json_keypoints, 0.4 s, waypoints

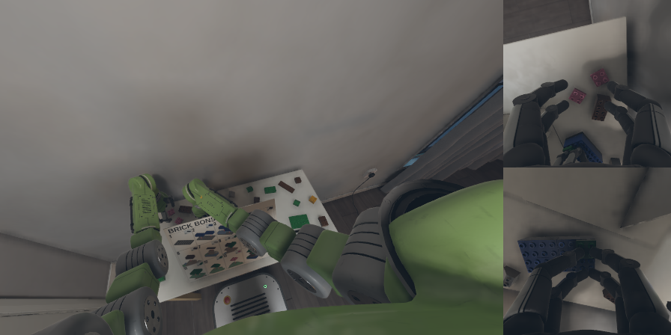R 483 94 51, -1 2 -100, -35 94 2, 7, tips 18 -11 147, 18 12 147, -18 9 145, -18 -5 145. L 550 274 70, -1 0 -100, 98 -21 -1, 57, tips 18 37 147, 18 -37 146, -18 -37 146, -18 37 146. Base. Camera 105 -19 907, 57 -17 -81, -29 -96 0
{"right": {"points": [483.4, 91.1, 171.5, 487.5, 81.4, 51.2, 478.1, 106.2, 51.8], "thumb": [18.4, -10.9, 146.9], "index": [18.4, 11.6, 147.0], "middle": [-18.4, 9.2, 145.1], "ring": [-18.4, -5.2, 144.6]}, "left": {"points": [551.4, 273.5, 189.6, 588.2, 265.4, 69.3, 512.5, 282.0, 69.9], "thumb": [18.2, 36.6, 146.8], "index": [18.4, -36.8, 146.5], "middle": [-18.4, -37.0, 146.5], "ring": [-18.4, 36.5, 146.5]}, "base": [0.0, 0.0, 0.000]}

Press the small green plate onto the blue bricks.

{"right": {"points": [480.7, 89.8, 161.5, 483.9, 83.1, 41.3, 476.8, 101.8, 41.7], "thumb": [18.5, -2.2, 143.2], "index": [18.4, -2.2, 141.4], "middle": [-18.4, 2.4, 141.9], "ring": [-18.4, 1.5, 141.7]}, "left": {"points": [551.8, 273.0, 189.6, 588.5, 265.1, 69.3, 513.1, 281.7, 70.0], "thumb": [18.1, 37.0, 147.0], "index": [18.4, -36.6, 146.4], "middle": [-18.4, -37.5, 146.6], "ring": [-18.4, 36.2, 146.4]}, "base": [0.3, 0.2, 0.000]}
